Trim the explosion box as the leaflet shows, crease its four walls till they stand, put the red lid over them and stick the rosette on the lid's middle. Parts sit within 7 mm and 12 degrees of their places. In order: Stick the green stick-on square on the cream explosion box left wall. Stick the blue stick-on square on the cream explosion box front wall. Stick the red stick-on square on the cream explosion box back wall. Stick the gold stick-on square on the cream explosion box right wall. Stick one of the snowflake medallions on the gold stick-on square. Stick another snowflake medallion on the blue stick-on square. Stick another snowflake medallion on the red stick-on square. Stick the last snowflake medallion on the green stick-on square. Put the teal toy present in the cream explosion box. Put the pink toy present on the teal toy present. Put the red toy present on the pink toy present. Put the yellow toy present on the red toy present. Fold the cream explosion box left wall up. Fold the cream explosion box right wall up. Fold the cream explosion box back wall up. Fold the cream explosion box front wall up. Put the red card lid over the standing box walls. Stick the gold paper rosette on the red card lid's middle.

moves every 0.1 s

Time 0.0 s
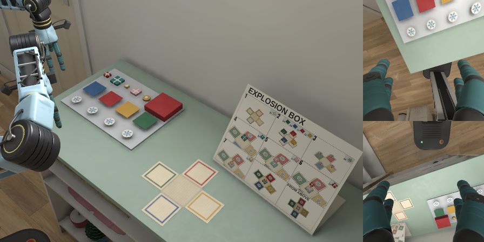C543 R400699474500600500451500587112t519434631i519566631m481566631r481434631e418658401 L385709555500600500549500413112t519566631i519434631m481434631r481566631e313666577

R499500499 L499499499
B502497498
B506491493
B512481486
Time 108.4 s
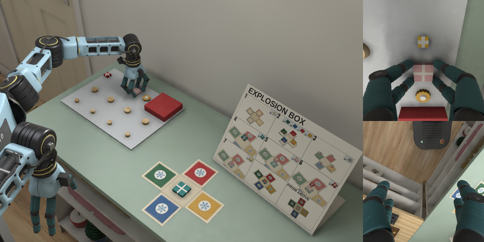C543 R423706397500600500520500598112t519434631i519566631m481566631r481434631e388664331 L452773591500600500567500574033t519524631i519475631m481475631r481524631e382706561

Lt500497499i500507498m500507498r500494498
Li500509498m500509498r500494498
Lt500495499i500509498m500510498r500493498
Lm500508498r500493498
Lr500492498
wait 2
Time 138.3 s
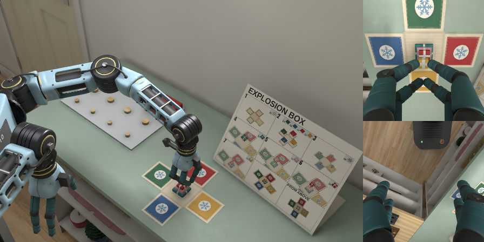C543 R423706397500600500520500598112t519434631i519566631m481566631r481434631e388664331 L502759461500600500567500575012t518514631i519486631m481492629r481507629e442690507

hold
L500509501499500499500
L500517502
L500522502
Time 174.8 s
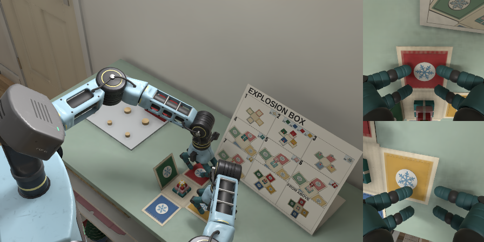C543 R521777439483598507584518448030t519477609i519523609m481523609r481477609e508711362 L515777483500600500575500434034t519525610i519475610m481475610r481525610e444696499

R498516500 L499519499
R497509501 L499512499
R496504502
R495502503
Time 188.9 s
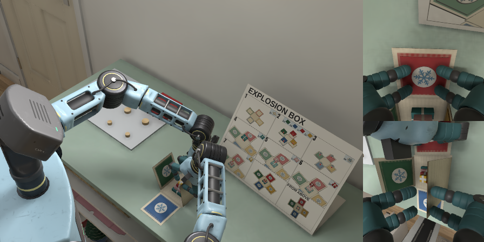C543 R500759458468590530566544439017t519484609i519517609m481517609r481483609e507711366 L515780483500600500575500434034t518525610i519475610m481475610r481525610e444699499

R512511488485500483500t500505500i500495500m500495500r500505500
R513511488484500483500t500505500i500495500m500495500r500505500 Lt500501500
R512510488487500485500t500505500i500495500m500495500r500505500 Lt501501500
R512509489490500488500t500505500i500495500m500495500r500505500 Lm500496502
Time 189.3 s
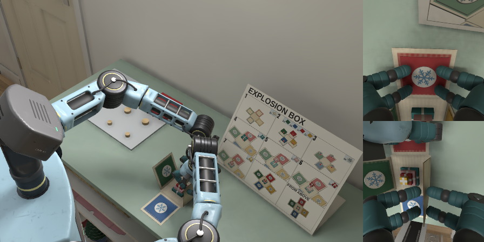C543 R505763454486598513572520434005t519490609i519511609m481511609r481489609e505706370 L515780483500600500575500434034t518525609i519475610m481475610r481525610e444699499

R509506491496500495500t500505500i500495500m500495500r500505500
R507503494501500501500t500505500i500495500m500495500r500505500
R505502495505500505500t500500499i500495500m500500501r500505500
R504502496506500507500t500503497i500496496m500496496r500504496
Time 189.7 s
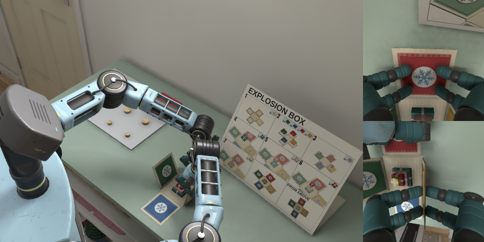C543 R508764451485598514572520434000t519493609i519508610m481508610r481493610e506706368 L515780483500600500575500434034t519525609i519475610m481475610r481525610e444699499

R504502496506500508500t500506494i500491492m500491492r500508492
R504502496507500508500t500509493i500488488m500487488r500512488
R504501496507500507500i500488490m500488490
R503501495507500507500m500489491r500511491 Li500499501
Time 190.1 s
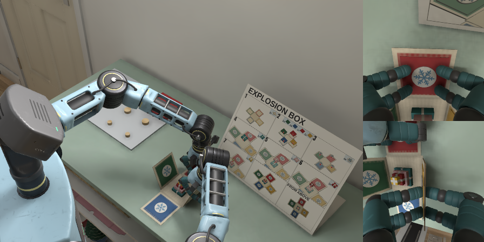C543 R509765451477595522570532436000t519494608i519507608m481507607r481494608e508710364 L515780483500600500575500434034t519525609i519475610m481475610r481525610e444699499

R503502495506500506500i500489491 Lr500504503
R503502496505500506500
R503502496505500506500
R503501496505500506500
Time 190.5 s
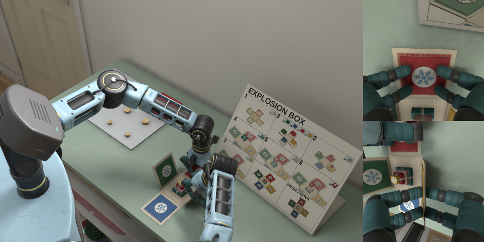C543 R510766450470591528568541439000t519494608i519507608m481507608r481494608e508712360 L515780482500600500575500434034t519525609i519475610m481475610r481525610e444699499

R503502496505500506500
R503502496505500506500
R503502496505500506500
R503502496505500506500
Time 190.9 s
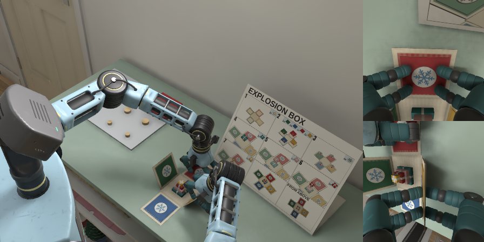C543 R511767449464587533564549441000t519494608i519507608m481507608r481494608e509715357 L515780482500600500575500434034t519525609i519475610m481475610r481525610e444699499

R503502497505500506500 Lm500496503
R502501497505500506500
R502502496505500506500
R503501496505500505500 L499503500t500503503i500496503m500492505r500507505
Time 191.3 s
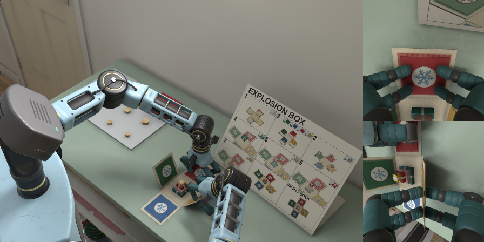C543 R511767448458582539561557445000t519494608i519507608m481507608r481494608e508718355 L515780482500600500575500434034t519525609i519475610m481475610r481525610e444699499

R502501497503500504500 L499498500t500505505i500493506m500489508r500511508
L499492500i500492507m500488508r500512508
L499484500t500504503i500493505
R499499498 L499477499500499500500t500497497i500503497m500501498r500499498
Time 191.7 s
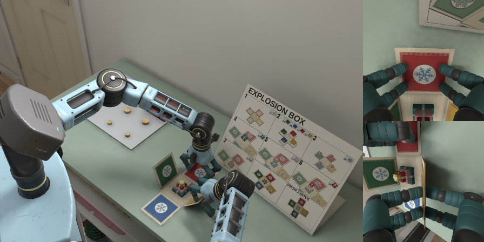C543 R512767448455580540559560446000t519494608i519507608m481507608r481494608e508719354 L515777483500600500575500434047t519530614i519467616m481465617r481535617e444697499

R494499494 L498476499500494501500i500509493m500510493r500490493
R489499489 L498480499500488502500
R486500485 L498488499501483503500t500497498i500503498m500507495r500496497e504492495
R486500483 L499493499501480503500t500497499i500503499m500502498r500498498
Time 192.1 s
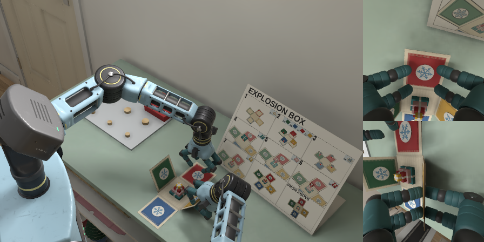C543 R509767444456580541559560446000t519494608i519507608m481507608r481494608e509720350 L514771483498600500584502445034t519526610i519475610m481475610r481525611e443694499

R486500483 L498497499501478503500t500499500i500499500m500499500r500501500
R487500485 L498498499501478503500t500498499i500504498m500503499r500496498
R491500490 L497498499501478503500i500501499m500501499r500498499
R495500495 L498498500501478503500t500497498i500504497m500505497r500495497
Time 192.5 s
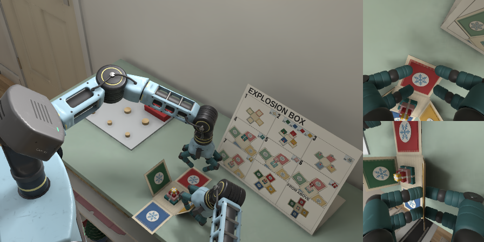C543 R505767440456580541559560446000t519494608i519507608m481507608r481494608e509720344 L514770483495600500594505466030t519524609i519477609m481477609r481524610e445693498

L498498500500477503500t500499500i500499500m500500499r500500499
L498499500500477503500i500499500
R499500499500500500500t500507495i500489490r500510492 L498499499500477503500i500499501m500499501r500501501
L498498500501478503500
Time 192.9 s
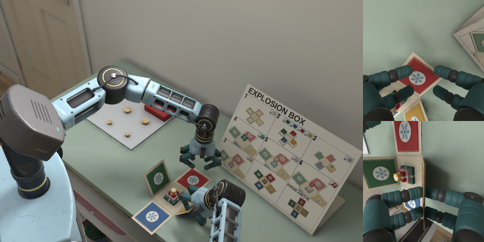C543 R505767440456580541559560446000t519494608i519507608m481507608r481494608e509720343 L513770483491600498599509496029t519523609i519477609m481477609r481523609e446693497

L497498500501478503500
L497498499501478503500
L498498500501478503500
L498498499500478503500
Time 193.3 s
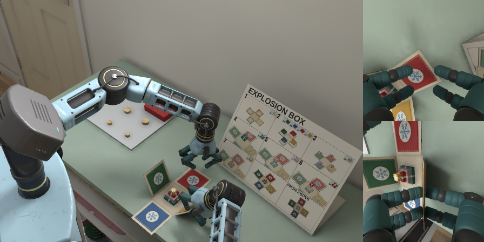C543 R505767440456580541559560446000t519494608i519507608m481507608r481494608e509721343 L513769483488599497597513523029t519523609i519477609m481477609r481523609e446693496

L497498500500477503500
L497498500500477503500
L497499500501478503500
L498499499501479503500
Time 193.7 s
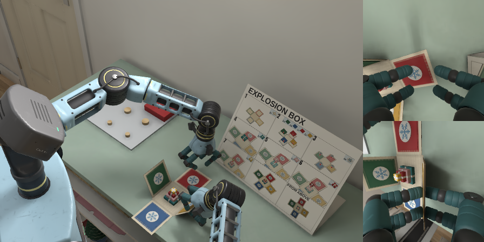C543 R505767440456580541559560446000t519494608i519507608m481507608r481494608e509721343 L512769483485599493586516548029t519523609i519477609m481477609r481523609e447693496

L498499500501482503500
L498498500500486502500
L498499500500492501500
L499499499
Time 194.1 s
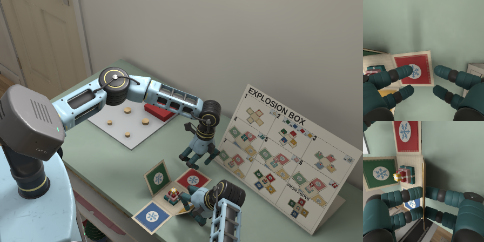C543 R505767440456580541559560446000t519494608i519507608m481507608r481494608e509721343 L512769483484598491577518561029t519523609i519477609m481477609r481523609e447694496

hold
hold
hold
L500508499
L501517498500501500500
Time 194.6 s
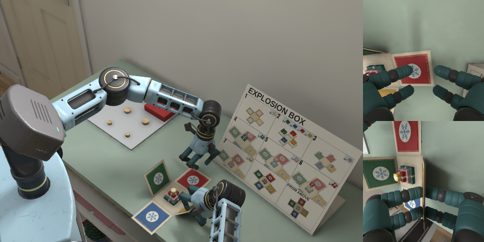C543 R505767440456580541559560446000t519494608i519507608m481507608r481494608e509721343 L512769483484598491577518561029t519523609i519477609m481477609r481523609e447694496

L501525498
L501526498500501499500
L500522498
L499516498
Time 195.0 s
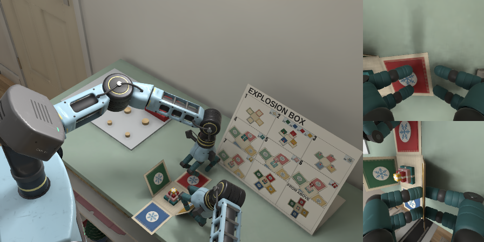C543 R505767440456580541559560446000t519494608i519507608m481507608r481494608e509721343 L513778482484598491578518560029t519523609i519477609m481477609r481523609e449699494

Re500500503 L497509497e503502497
L496504496
L495501495
L495500495
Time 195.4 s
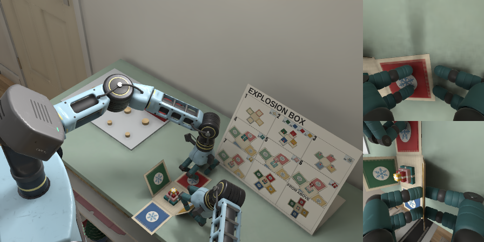C543 R505767440456580541559560446000t519494608i519507608m481507608r481494608e509720343 L512780481485598491578517560029t519523609i519477609m481477609r481522609e449698494

L496500496t500501500
L497500497499501500500r500501501
L497498498495501500500
L498495499490502499500
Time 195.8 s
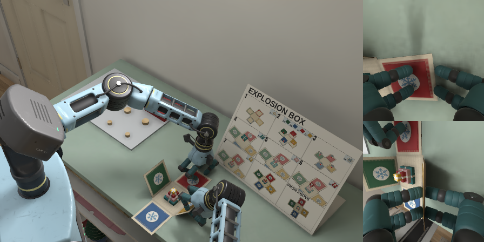C543 R505767440456580541559560446000t519494608i519507607m481507608r481494608e509720343 L511780481485598490578518559030t519523609i519477609m481477609r481525609e448698495

L498492499485502498500r500498500
R499499500 L498491499482502497500
L497492499480502496500r500497499
L497493499480502495500r500496499
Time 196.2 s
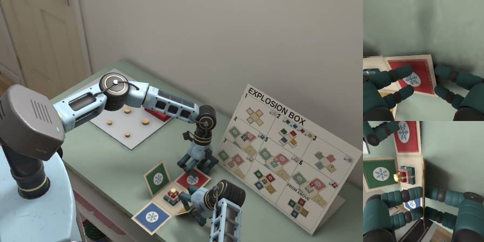C543 R505767440456580541559560446000t519494608i519507607m481507607r481494608e509720343 L511777480487595471580527553030t519524609i519477609m481477609r481526610e445701498

L497493498481499494500
L496493497483495494500r500495498
L496495495486490496500
L497496494489486498500r500495498
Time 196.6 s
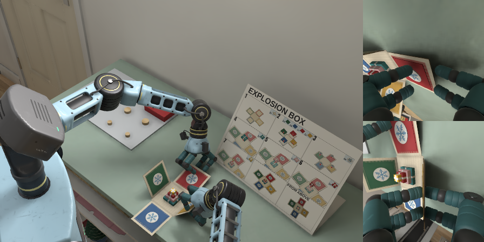C543 R505767440456580540559560446000t519494608i519507607m481507607r481494608e509720343 L510775479495587452580533551030t519524609i519477609m481477609r481524610e440704502

L498497493492483500500
L499497493494482501500
L501495494496481502500
L504493495497482503500r500496499
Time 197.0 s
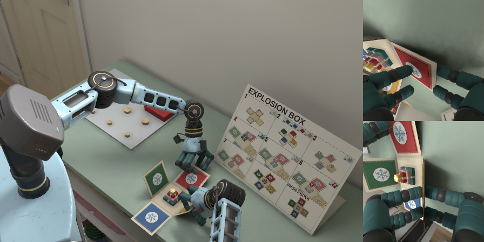C543 R505767440455580540559560446000t519494608i519507607m481507607r481494607e509720343 L511774477505583445568538563030t519524609i519477609m481477609r481523609e434704506

L504491496501484506500
L502490496504489509500
L498488495507496512500
L494487494509502513500r500500499
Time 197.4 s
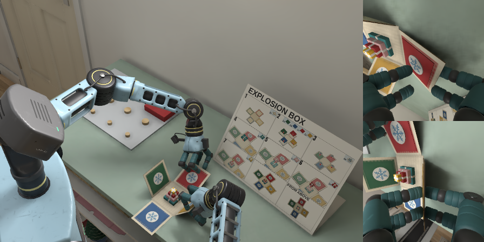C543 R505767440456580541559560446000t519494608i519507607m481507607r481494608e509720343 L512771476506585448554541574030t519524609i519477609m481477609r481520608e435701506

L490485492511509513500r500502500
L487485491511513512500t500499499r500503501
L485484488511516512500r500503502
L483484486510517511500t500498499
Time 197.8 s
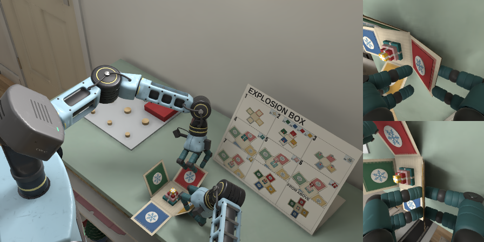C543 R505767440455580540559560446000t519494608i519507607m481507607r481494607e509720343 L508766474488591460557539572031t519525610i519477609m481477609r481521607e440696502

L482485484508514510500i500502499m500502499r500500502
L480486481505510510500t500496498i500506498m500506498r500497501
L480489479502506508500t500495497i500509496m500509496r500494500e505490495
L480491478499504507500i500505497m500505497r500498501
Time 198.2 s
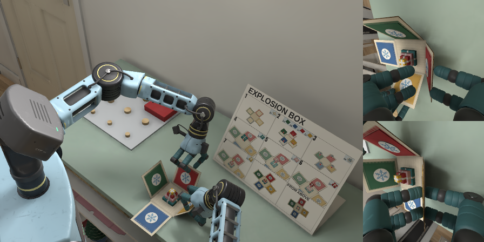C543 R505767440455580540559560446000t519494608i519507607m481507607r481494607e509720343 L501760469474592469562540568023t519521608i519481607m481482607r481517604e442692500

L480493478497502505500t500502501i500496502m500495502r500507506
L480493479496501504500i500493503m500493503r500509505
L480496479496500504500r500509505
L481499479495500504500r500507503
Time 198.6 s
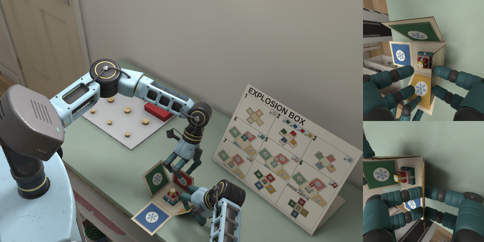C543 R505767440456580541559560446000t519494608i519507607m481507607r481494607e509720343 L495758462469589467561546565028t519523609i519478609m481478609r481523609e440690501

L483501481496500504500
L485503483496500503500r500499499
L486504485496500503500r500497498
L488505487496500503500
